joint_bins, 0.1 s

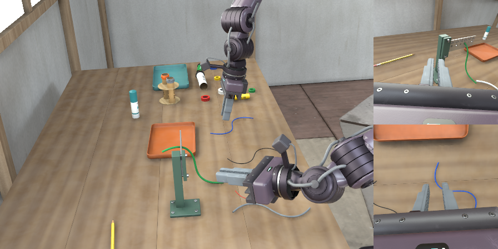R joints 72 84 -111 100 -43 -16 -47, 380 -476 68, 18 -11 -98, -53 -85 0, 23. L joints 51 -2 -66 23 -18 38 -148, 667 -127 140, 40 -90 -17, -92 -40 0, 7. Torso joints 844. Camera 1176 525 674, -49 -75 -44, -82 57 -6

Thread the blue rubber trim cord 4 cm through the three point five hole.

134 119 114 119 136 131 130 44 128 127 127 125 129 130 128 20 129
